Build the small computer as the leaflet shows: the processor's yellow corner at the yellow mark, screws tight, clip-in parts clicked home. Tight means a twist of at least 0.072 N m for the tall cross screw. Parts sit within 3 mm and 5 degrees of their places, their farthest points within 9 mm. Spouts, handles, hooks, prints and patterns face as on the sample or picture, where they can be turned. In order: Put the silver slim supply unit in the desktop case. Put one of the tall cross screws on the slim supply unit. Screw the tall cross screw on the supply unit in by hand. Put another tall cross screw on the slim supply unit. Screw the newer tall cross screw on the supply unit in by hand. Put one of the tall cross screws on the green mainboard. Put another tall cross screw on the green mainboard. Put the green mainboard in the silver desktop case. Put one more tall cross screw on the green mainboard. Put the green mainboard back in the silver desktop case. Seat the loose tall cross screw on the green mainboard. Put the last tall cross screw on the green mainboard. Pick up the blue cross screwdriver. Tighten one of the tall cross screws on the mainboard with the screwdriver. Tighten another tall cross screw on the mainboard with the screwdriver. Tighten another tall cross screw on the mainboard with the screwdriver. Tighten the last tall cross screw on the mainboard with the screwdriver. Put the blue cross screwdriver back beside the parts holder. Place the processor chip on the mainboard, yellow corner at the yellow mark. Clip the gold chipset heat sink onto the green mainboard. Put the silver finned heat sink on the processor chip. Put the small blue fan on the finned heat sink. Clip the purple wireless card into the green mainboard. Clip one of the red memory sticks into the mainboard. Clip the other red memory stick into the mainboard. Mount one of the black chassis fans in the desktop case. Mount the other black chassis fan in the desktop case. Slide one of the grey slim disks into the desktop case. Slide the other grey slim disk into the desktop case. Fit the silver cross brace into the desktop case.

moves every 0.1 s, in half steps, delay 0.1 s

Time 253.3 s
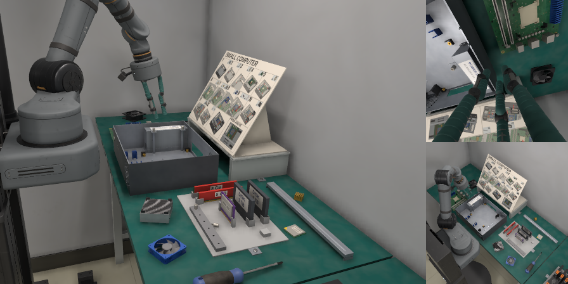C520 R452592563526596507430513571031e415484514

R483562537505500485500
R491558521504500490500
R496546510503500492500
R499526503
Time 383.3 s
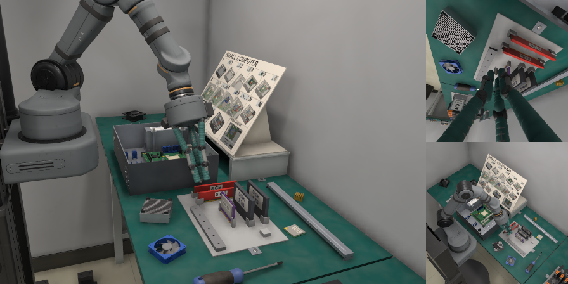C520 R497597451529588463510536593012e437489482

R451480582480556465500e477520582
R452482580481552463500e495514590
R462486565483542468500e502514579
R473490545488530477500e507514560
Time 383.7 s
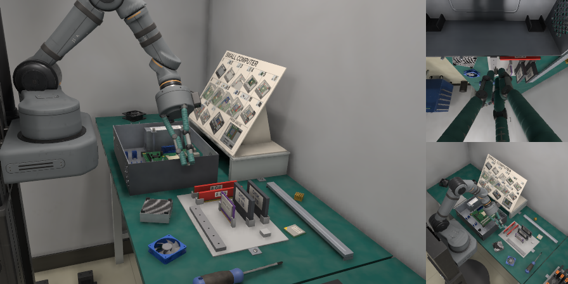C520 R488592466530574440552540576012e431492498

R483494526494518485500e506508536
R491500510e507502519
Re503500503
hold
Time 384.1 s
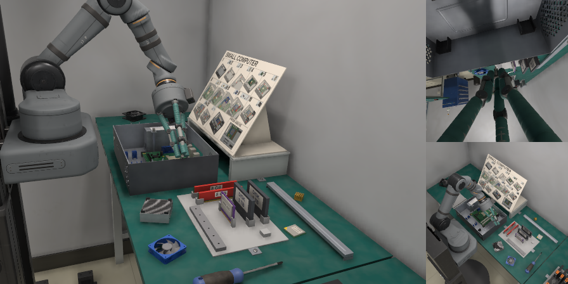C520 R484591473529567432567537565012e432494507

hold
R502510495500502500500
R505520491
R503516497501500502500
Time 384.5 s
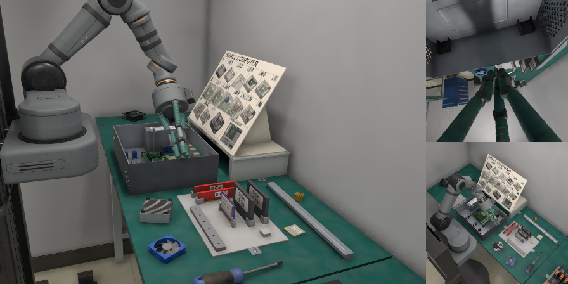C520 R484592473529567432567537564012e433495507

R498502505503500503500
R497496508511500506500
R498496505523500510500
R497498503539500517500
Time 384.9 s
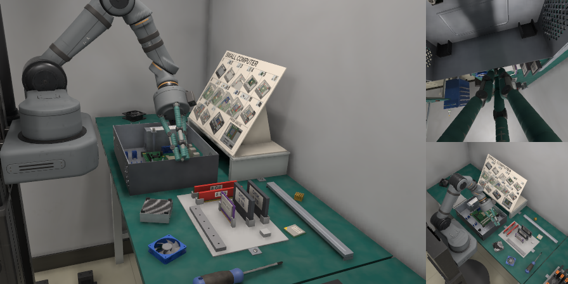C520 R484593473527570434567536565012e433494506

R498496505551500520500
R500496504558500522500
R502498506556500521500
R502498506543500515500
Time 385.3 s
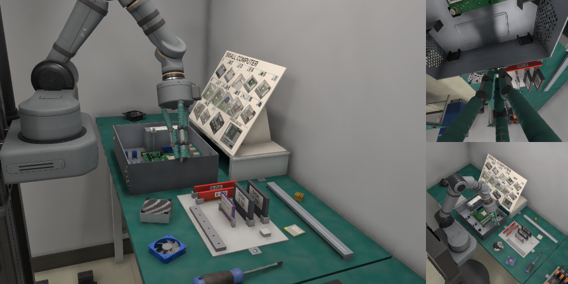C520 R483593473515591462562521575012e432484494

R500498506528500510500
R498500505513500506500
hold
hold
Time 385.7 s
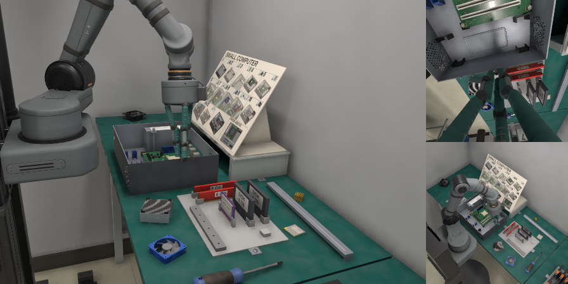C520 R483592474507598483561509579012e434481488

R500500500500500500500
hold
hold
R501488497
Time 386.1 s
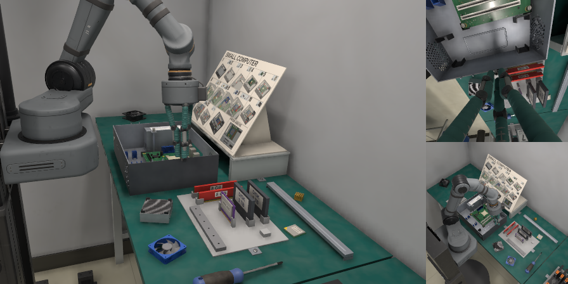C520 R483592474507598484561509578012e434481488

R499478498
R494474507501494502500
R487478520501486504500
R473494541502476506500
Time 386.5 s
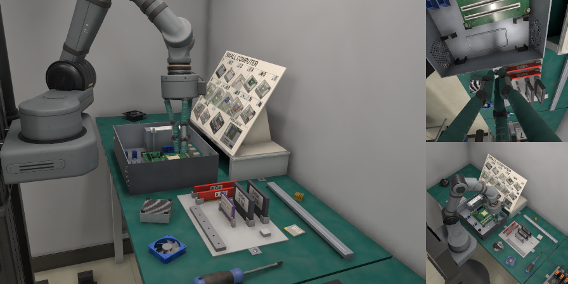C520 R483588475506599484559509580012e432480488

R458512562504468509500
R447528584506458510500
R439540596507450512500
R433544602508446510500
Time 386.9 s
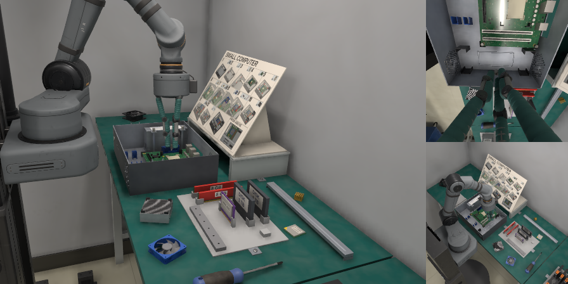C520 R473591489504599488535510593012e427479491

R432544605510444509500
R432544605510444509500
R435544602510446509500e488522539
R439540594512450508500e492524538
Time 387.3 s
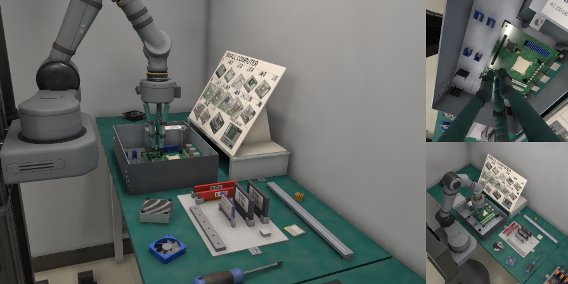C520 R459601511500600494494506600012e425481499

R445534583511454506500
R461526563508466503500
R474518543507478501500
R487508520505490502500
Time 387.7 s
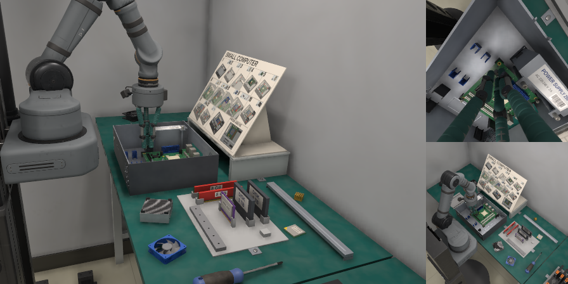C520 R448608526497600499465500594012e423486507

hold
hold
hold
R502506499500500494500
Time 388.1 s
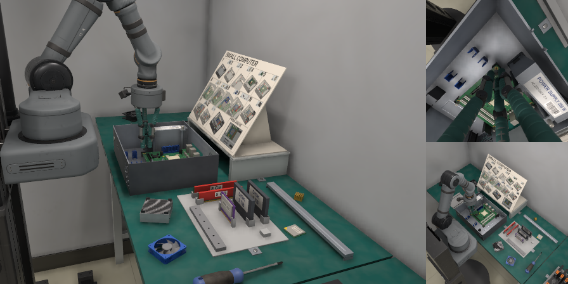C520 R447608528496600501462498593012e423486508

R502512499497500488500
R500514500498500490500
R501512502500500494500
hold
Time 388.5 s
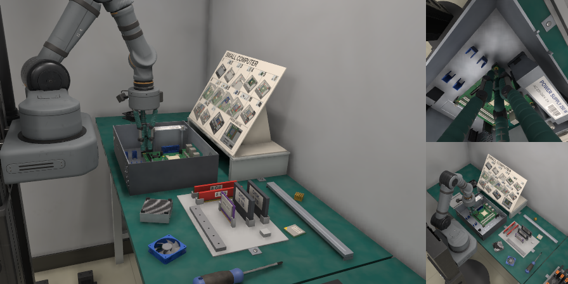C520 R447611528502600500462501593012e421487509

hold
hold
R500500500
R500502500
R500504500
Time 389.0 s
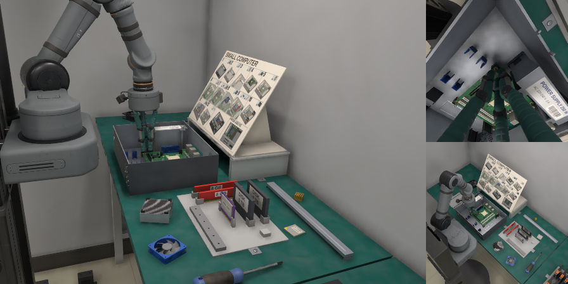C520 R448611528503600500462501593012e421487509

R500506500
R500506500
R500506500
R500500500
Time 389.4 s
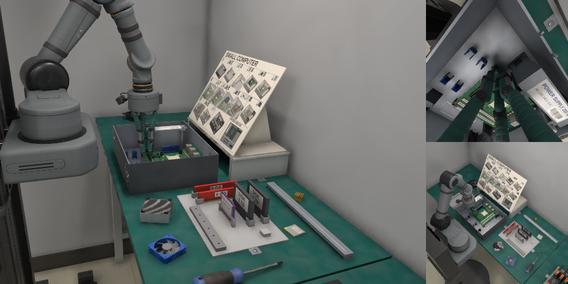C520 R447612528503600500462501593012e422488510

R502500499
hold
hold
hold
hold
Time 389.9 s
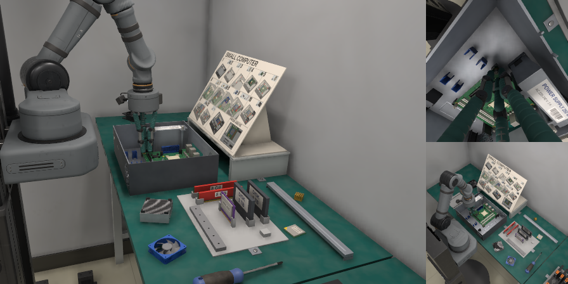C520 R447612528503600500462501593012e422488510

hold
R502498499
hold
hold
R502498499499500498504
R502500499
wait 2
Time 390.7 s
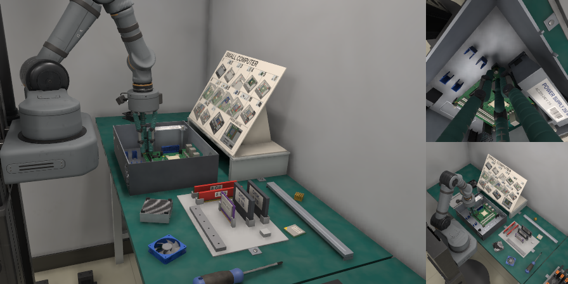C520 R447612528504600500462502593016e422488510

hold
hold
R500484500
R500466500
R505452496500504500500
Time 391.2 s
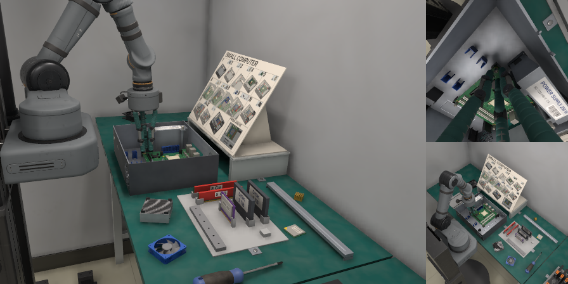C520 R447610528504600500462502593016e421487509

R511446489501510502500
R521444477501514502500
R531448464500518500534
R544456448500522500500
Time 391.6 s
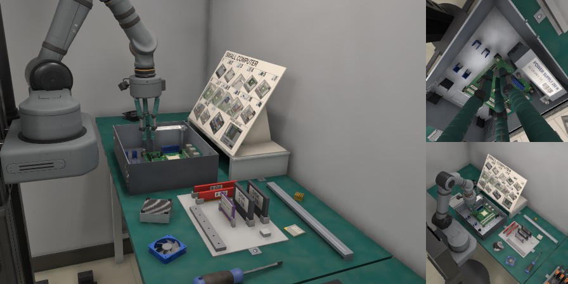C520 R451598524503600500469501595016e416482503

R557466434500524500500
R573476419500526500500
R581482407502528499500
R584490399501530497500
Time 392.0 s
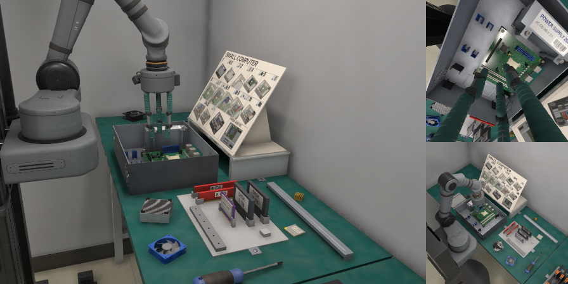C520 R464591510504600500487500599044e419479496

R584494393501530497500
R580496393501530497500
R576496394502528495500
R569496393503528492500
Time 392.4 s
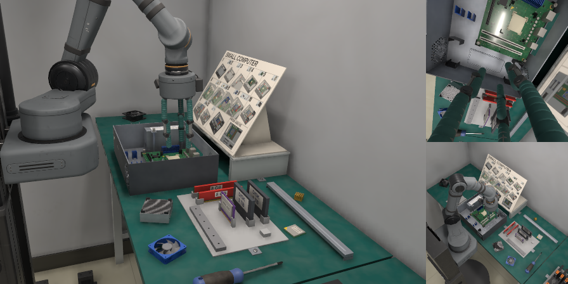C520 R481590488505600502510498600050e431479489

R562496391505528491500e540512454
R555496390505526491500
R547496393506526489500
R543496392508526488500
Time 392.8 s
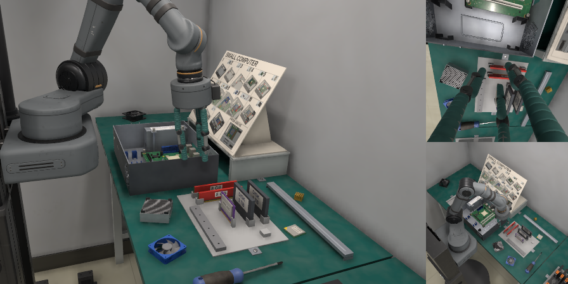C520 R494589465511599505529492595050e441481479

R536496391510524487500
R529496389513524484500
R523494385514526481500
R514494384518526480500
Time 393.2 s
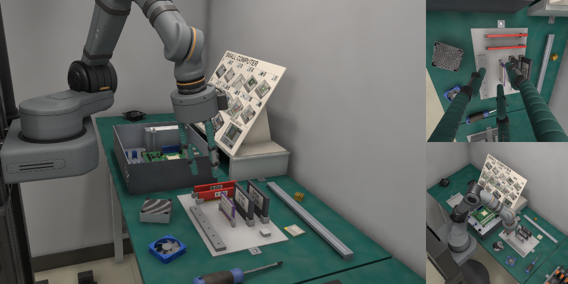C520 R502588441522597511545480587050e448484466

R507496383521524477500
R503496378526524472500
R499498373529524469500
R498504378531522466500
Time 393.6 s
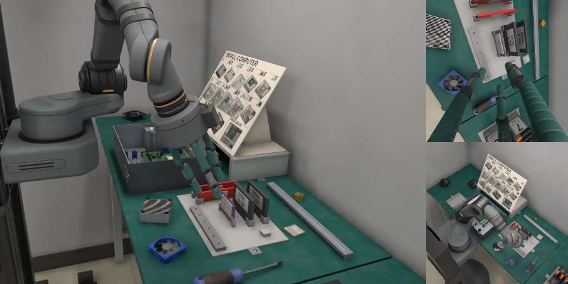C520 R504587416541588522554457572050e450489446

R497510391533520465500
R498516404535518464500
R499520412537516464500
R500530425539514463500
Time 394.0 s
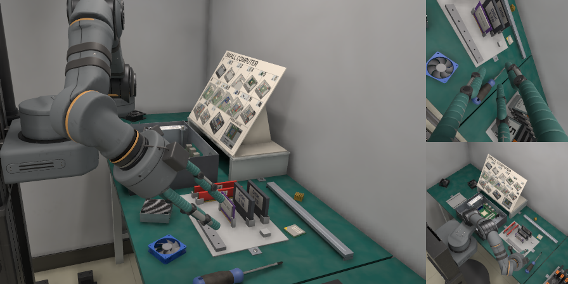C520 R504590393565567536548427549050e448503417

R501538437537512464500
R500546451536510462500
R498554464535508464500
R500554478527506472500
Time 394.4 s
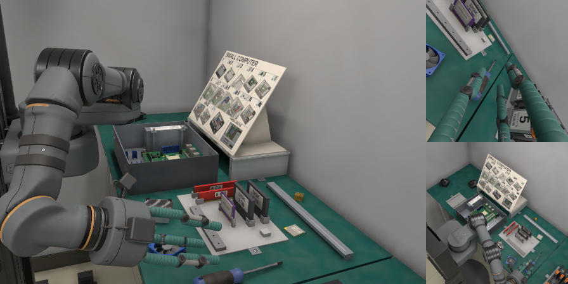C520 R504598380582535545528407522050e444528391

R501544491520502479500
R502524499511502489500
R501510502
hold
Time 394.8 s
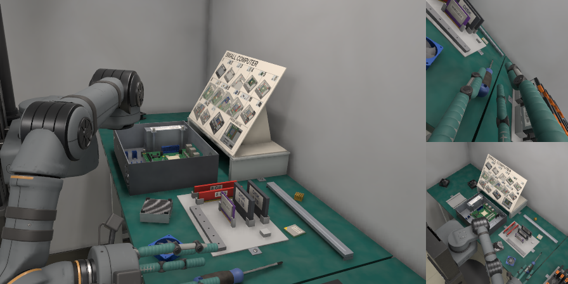C520 R504605378586518547516402508050e441547380

hold
R499516498499500503500
R499530498499498503500
R499538498498498501500
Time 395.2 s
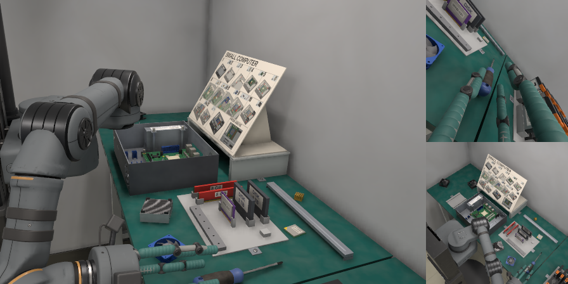C520 R504608378586519547517402509050e441547380

R500536500
R498526501
R500516500
R500508500
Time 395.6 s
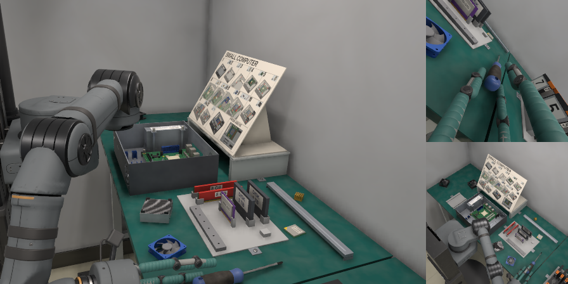C520 R504614378586520548517402510050e441553379

hold
hold
R502502499498500501460
R502504499498500501460
R502504499498500501460
